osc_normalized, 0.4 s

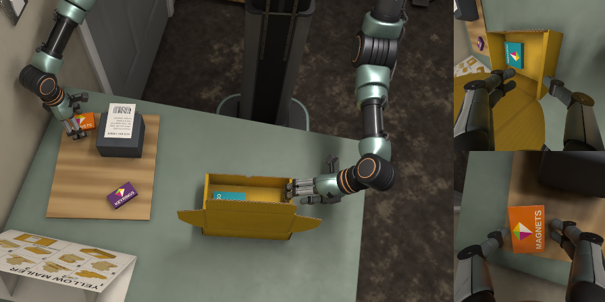R 289 -586 28, -5 18 -98, 96 28 1, 69, tips 0 -44 146, 12 42 146, -12 43 146. L 527 54 128, 0 -64 -77, 0 77 -64, 44, tips 0 31 146, 12 -30 147, -12 -30 147. Base. Camera 971 -113 1278, -44 -2 -90, -6 100 1

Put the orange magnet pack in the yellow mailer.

[0.000, 0.000, 0.000, 0.000, 0.000, 0.000, 0.22, 0.000, 0.054, -0.005, 0.000, -0.053, 0.001, 0.000, -0.040, -0.001, 0.000, 0.000, 0.000, 0.000, 0.000, 0.000, 0.30, 0.000, 0.000, 0.000, 0.000, 0.000, 0.000, 0.000, 0.000, 0.000, 0.000, 0.000, 0.000]
